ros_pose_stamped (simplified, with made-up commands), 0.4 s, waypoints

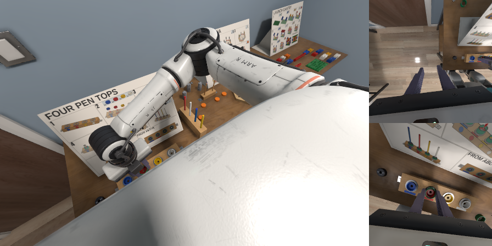R 316 30 49, 1 0 -100, 19 -98 0, 34. L 339 410 310, 0 0 -100, 11 -99 0, 44. Base. Head -34 57. Camera 127 -40 560, 46 -31 -83, -57 -82 0
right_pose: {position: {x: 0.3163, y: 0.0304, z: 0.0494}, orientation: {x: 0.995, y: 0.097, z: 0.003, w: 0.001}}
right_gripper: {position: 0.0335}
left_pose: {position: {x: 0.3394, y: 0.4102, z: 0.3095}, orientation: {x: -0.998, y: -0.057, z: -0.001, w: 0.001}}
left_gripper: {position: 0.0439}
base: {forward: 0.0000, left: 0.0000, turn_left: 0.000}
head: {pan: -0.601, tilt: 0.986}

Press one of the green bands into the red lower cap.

right_pose: {position: {x: 0.3163, y: 0.0305, z: 0.0354}, orientation: {x: 0.995, y: 0.097, z: 0.002, w: 0.002}}
right_gripper: {position: 0.0000}
left_pose: {position: {x: 0.3405, y: 0.4107, z: 0.3088}, orientation: {x: -0.998, y: -0.057, z: 0.000, w: 0.001}}
base: {forward: 0.0000, left: 0.0001, turn_left: 0.000}
head: {pan: -0.599, tilt: 0.986}
